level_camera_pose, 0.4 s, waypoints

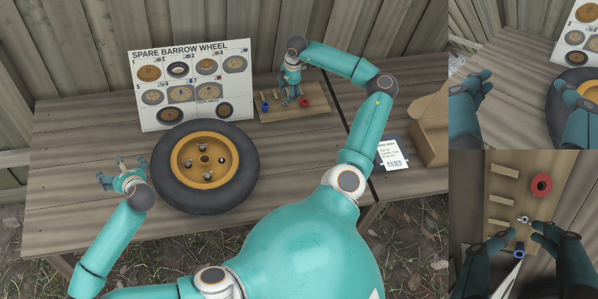R 244 1166 1010, -1 100 0, 48 0 -88, 25, tips 0 -21 146, 12 22 147, -12 20 147. L -291 1046 613, -43 58 69, 85 1 52, 105, tips 0 62 145, 12 -60 147, -12 -60 147. Base. Camera 1246, 1 84 55, 100 -1 0
R561792502499600500548500412025t500500500i500500500m500500500 L427762403457558569585501552105t500500500i500500500m500500500 B500500500

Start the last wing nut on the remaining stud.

R561793502500600500596500473021i500497500m500499500 Li500499500
